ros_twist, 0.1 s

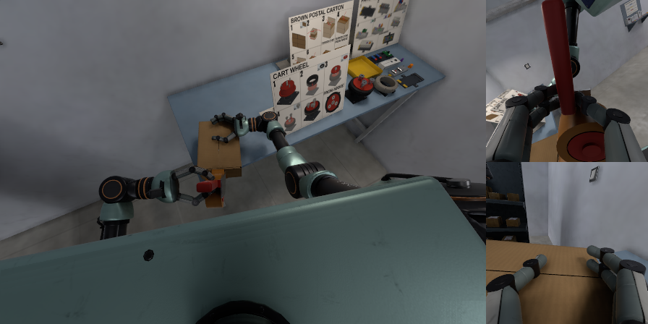R 571 22 118, 13 98 -12, 98 -12 15, 60, tips 0 -39 145, 12 38 147, -12 38 146. L 277 52 263, -11 -99 -5, -84 12 -54, 17, tips 0 18 145, 12 -18 146, -12 -14 146. Base. Camera 113 -12 716, 42 -8 -90, -19 -98 0

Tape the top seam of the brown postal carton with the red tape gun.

right_twist: {linear: {x: 0.000, y: 0.000, z: 0.000}, angular: {x: 0.00, y: 0.00, z: 0.00}}
right_gripper: {position: 0.069}
right_thumb: {thumb_x: 0.000, thumb_y: 0.000, thumb_z: 0.000}
right_index: {index_x: 0.000, index_y: 0.000, index_z: 0.000}
right_middle: {middle_x: 0.000, middle_y: 0.003, middle_z: 0.010}
left_twist: {linear: {x: 0.064, y: -0.013, z: 0.034}, angular: {x: 0.03, y: 0.33, z: -0.01}}
left_gripper: {position: 0.002}
left_thumb: {thumb_x: 0.000, thumb_y: 0.000, thumb_z: 0.000}
left_index: {index_x: 0.000, index_y: 0.000, index_z: 0.000}
left_middle: {middle_x: 0.000, middle_y: 0.000, middle_z: 0.000}
cmd_vel: {linear: {x: 0.000, y: 0.000}, angular: {z: 0.00}}
